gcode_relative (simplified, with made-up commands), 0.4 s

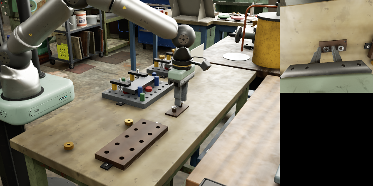R 640 207 32, 0 0 -100, 0 -100 0, 34. Base. Camera 1055 -666 483, -51 76 -40, 83 55 -2

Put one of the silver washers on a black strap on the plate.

G91 G1 X0.0 Y0.0 Z0.7 A0.0 B0.0 C0.0 S0.0
